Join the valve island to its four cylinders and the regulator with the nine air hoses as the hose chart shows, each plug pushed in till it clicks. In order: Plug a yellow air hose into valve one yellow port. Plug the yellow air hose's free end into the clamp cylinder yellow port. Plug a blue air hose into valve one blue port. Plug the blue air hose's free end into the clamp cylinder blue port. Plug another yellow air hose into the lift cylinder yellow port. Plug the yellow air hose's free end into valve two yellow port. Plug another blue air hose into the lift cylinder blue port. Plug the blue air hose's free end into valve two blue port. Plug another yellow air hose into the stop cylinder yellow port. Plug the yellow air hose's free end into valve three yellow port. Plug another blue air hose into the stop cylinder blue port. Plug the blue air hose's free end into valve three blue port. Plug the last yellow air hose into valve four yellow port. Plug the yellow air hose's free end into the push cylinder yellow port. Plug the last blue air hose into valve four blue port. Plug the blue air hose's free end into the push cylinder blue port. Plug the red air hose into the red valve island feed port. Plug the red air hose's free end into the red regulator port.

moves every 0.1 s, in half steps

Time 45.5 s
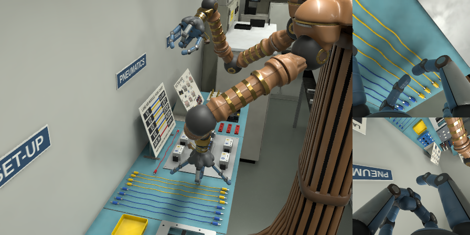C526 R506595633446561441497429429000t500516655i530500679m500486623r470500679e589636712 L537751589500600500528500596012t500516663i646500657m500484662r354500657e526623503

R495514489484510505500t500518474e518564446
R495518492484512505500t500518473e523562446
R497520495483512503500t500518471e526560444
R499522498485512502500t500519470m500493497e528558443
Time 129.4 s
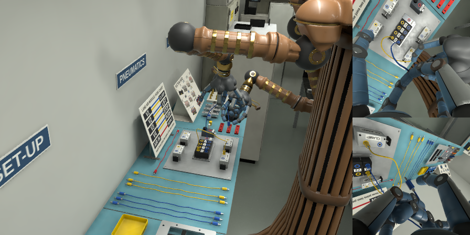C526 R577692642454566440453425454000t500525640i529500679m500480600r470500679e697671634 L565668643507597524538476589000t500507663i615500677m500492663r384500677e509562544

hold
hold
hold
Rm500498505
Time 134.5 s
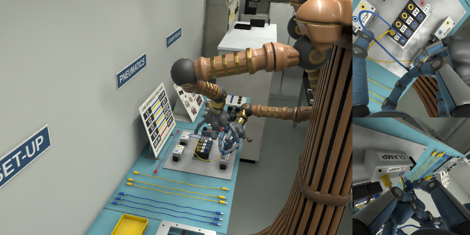C526 R573738640450560438468420449000t500526639i514501680m500480599r487499679e697671634 L561716640507597524535475590000t500507663i615500677m500492663r384500677e512595545

R502508499 L503510498
R502508499 L503508498
R502508499 L503506498
R502506499 L502506499
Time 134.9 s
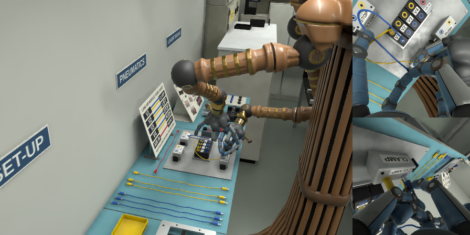C526 R573740640450561439468421448000t500526639i514501680m500480598r487499679e697671634 L561718640507597524535475590000t500507663i615500677m500492663r384500677e512597545

R502506499 L502506499
R502508499 L502506499
R502510499 L502508499
R502510499 L502510499
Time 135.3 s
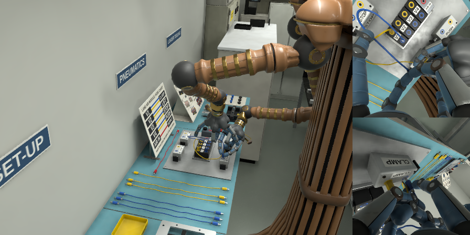C526 R573742640450561439468421448000t500526639i514502680m500480598r487500679e696671634 L561720640507597524535475590000t500507663i615500677m500492663r384500677e513598546

R503512501 L501510497
R503514501 L501510497
R502516499
R503516498
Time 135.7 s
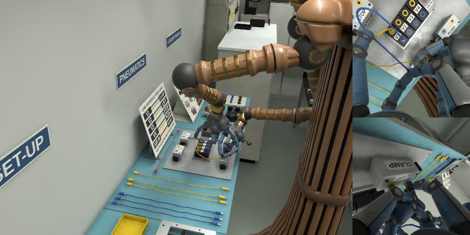C526 R573744641450561439468421448000t500526639i514505680m500480598r488503679e696672635 L561722640507597524535475590000t500507663i615500677m500492663r384500677e513599546

R504516500
R503516498
hold
hold
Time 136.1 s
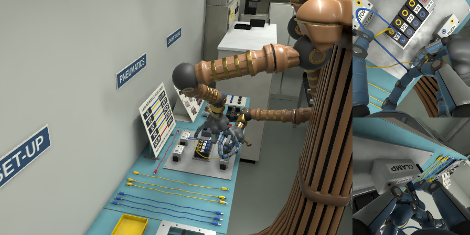C526 R573745641449561439468421448000t500526639i514507680m500480597r488504679e695672635 L561722640507597524535475590000t500507663i615500677m500492663r384500677e513599546

hold
Ri508500501m500498506r492500501
hold
R503506498i508499501r492500501
Ri508498500r492498500
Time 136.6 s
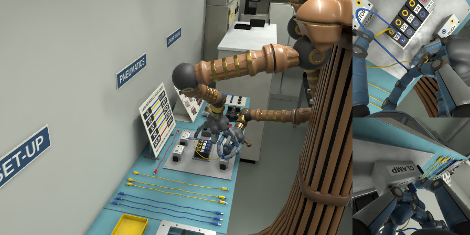C526 R573746641450561439468421448000t500526639i521507680m500480598r481505679e695672635 L560722640507597524535475590000t500507663i615500677m500492663r384500677e513599546

Ri508496500r492497500 L503498498
Ri507495499r492496500
Rr493497500
Ri502497499
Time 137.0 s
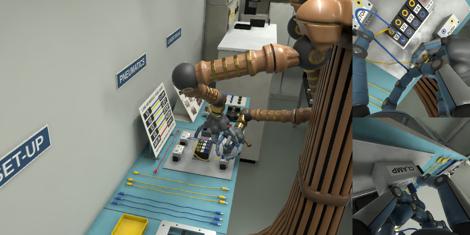C526 R573746641450561439468421448000t500526639i529502679m500479597r472501679e695672635 L561722640507597524535475590000t500507663i615500677m500492663r384500677e513599546

Ri503496500
Ri503495501
Ri503495501
Ri503494502
